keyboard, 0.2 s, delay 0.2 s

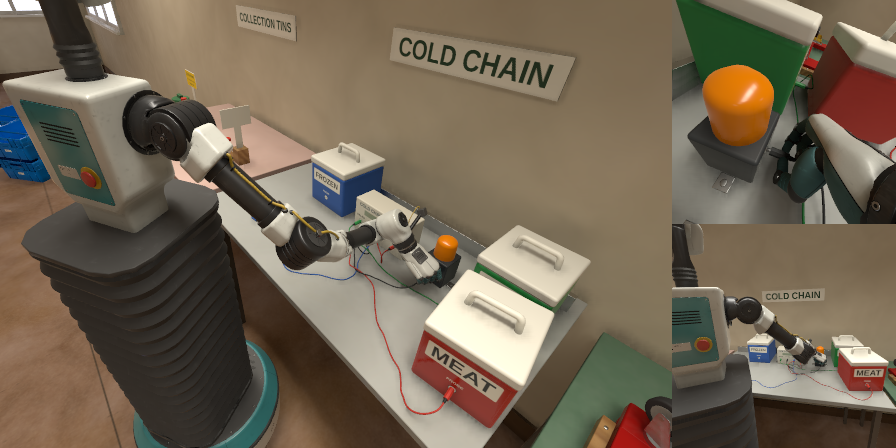R 311 732 724, 26 94 21, 63 0 -78, 1, tips 18 34 106, 19 55 108, 6 45 63, -10 43 56, -22 42 51. Base. Camera 771, 2 60 80, 100 -4 0

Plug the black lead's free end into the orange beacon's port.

> r2 w1 x1
